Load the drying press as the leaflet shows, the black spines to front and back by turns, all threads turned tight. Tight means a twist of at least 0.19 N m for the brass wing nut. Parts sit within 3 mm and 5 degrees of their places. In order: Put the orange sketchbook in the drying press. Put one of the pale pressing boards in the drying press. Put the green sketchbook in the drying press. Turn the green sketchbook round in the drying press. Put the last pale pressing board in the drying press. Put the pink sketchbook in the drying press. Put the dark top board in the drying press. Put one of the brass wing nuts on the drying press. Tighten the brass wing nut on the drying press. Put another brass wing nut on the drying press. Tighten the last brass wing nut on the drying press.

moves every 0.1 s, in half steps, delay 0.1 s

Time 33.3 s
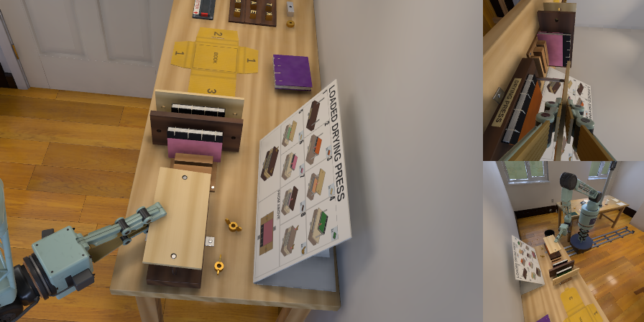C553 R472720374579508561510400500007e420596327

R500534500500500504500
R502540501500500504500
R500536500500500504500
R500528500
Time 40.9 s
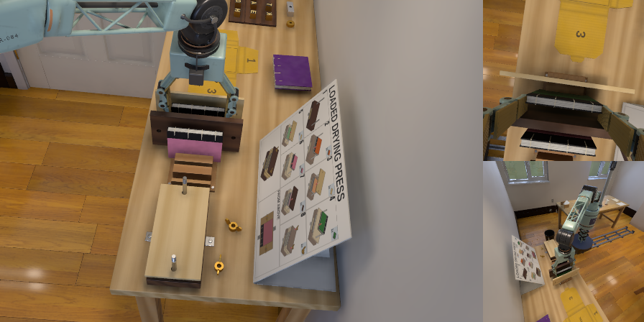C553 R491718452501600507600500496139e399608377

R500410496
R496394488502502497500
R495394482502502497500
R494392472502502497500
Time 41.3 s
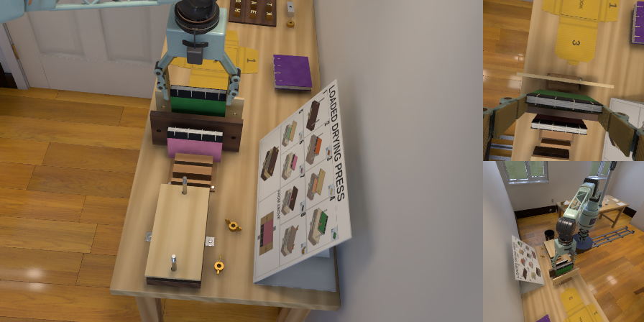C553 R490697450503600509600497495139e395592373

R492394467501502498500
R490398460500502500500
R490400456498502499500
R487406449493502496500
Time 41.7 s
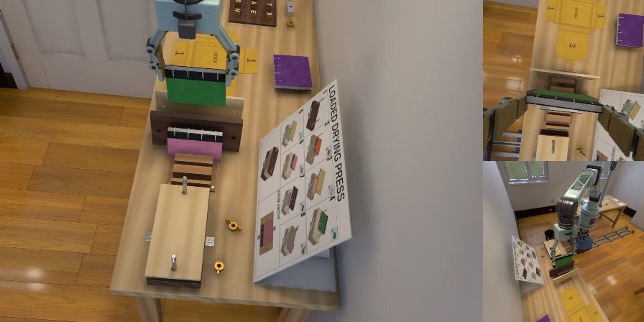C553 R489675442506599510600495493139e389574365

R485414448486502491500
R486430451476502485500
R488444452468500483500
R490462460462498481500
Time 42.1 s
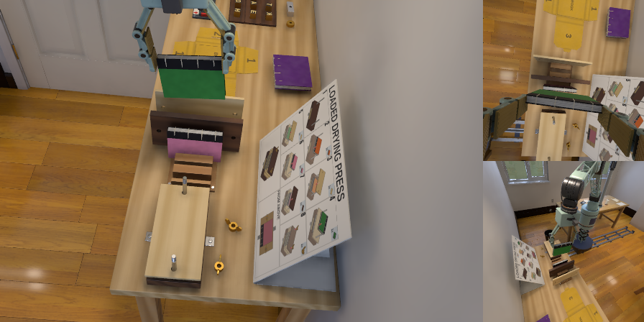C553 R486660431516599498599484494139e380561362

R492470464462498481500
R493480470462498481500
R491482469463498479500
R493486470463498479500
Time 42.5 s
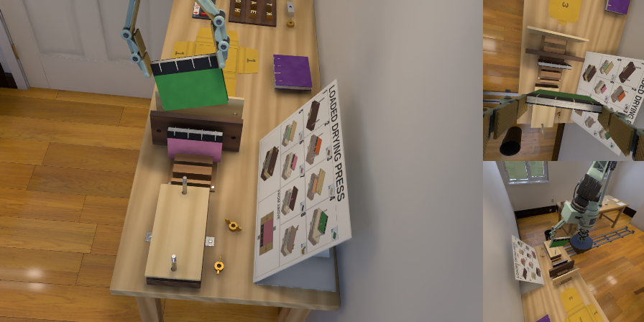C553 R484654423529592474595470501139e372558368

R493488470463498479500
R495492471463496479500
R492496471462496481500
R492500471462496481500
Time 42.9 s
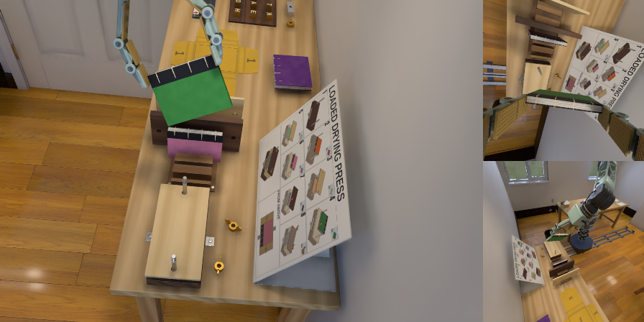C553 R483652416543577454590458513139e366558374

R494504472464494482500
R492506471464492482500
R493506474467492484500
R495504485479496489500
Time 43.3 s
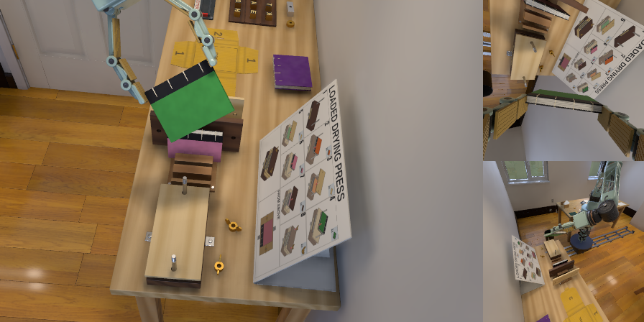C553 R481653410556558440582452530139e362559379

hold
hold
hold
hold
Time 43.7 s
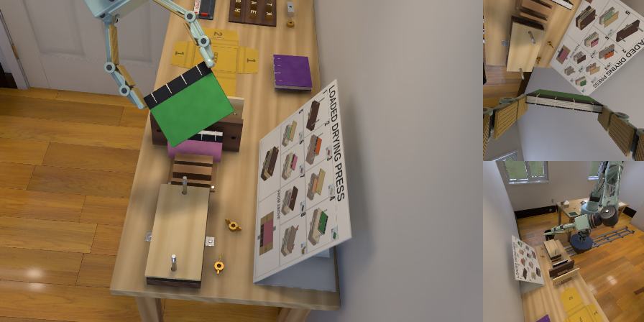C553 R481653410556555438582452531139e362560380

hold
R499500502
R499500502
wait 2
R497504489485494493500
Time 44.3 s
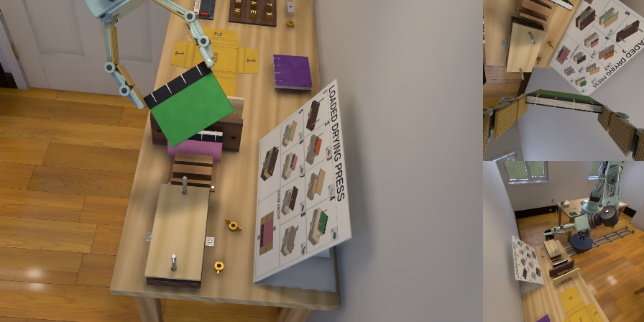C553 R481653410556555438582451531139e362560381

R494510475471490486500
R492516471466486483500
R493516474465486485500
R494518472465486488500
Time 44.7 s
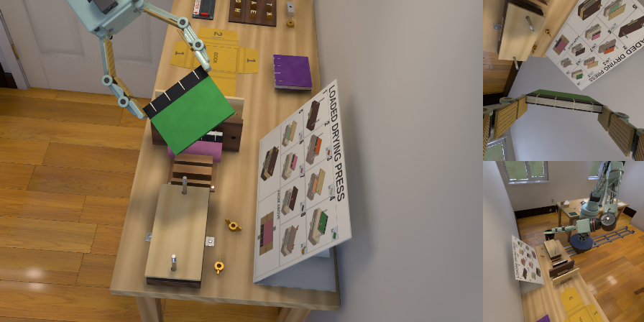C553 R480656405566537435573451548139e360562384

R493520474467486489500
R494522472469484490500
R493524474470482491500
R494530472472482492500
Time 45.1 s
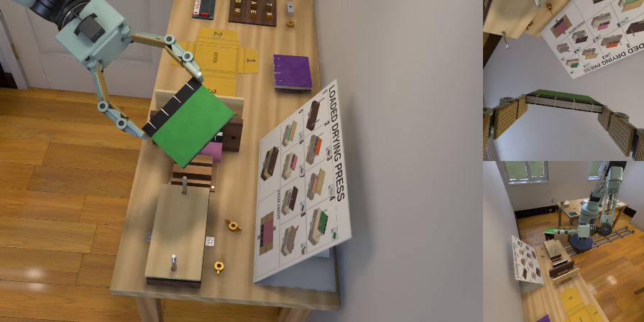C553 R479661399579512440560461570139e360565386

R494532472471480494500
R495536473473478495500
R495538473474478496500
R495542473477476500500
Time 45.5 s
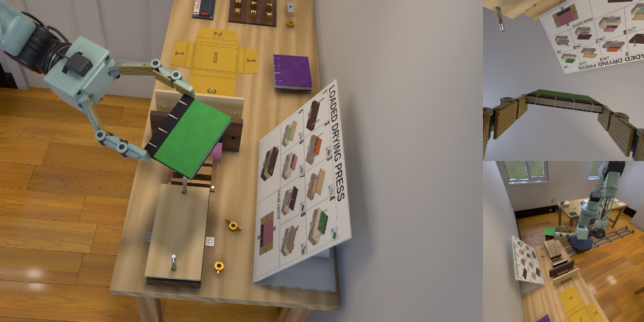C553 R478667394588499453545472585139e364569386

R494546472478474501500
R493552470483472501500
R494562472485470505500
R494572468489470507500
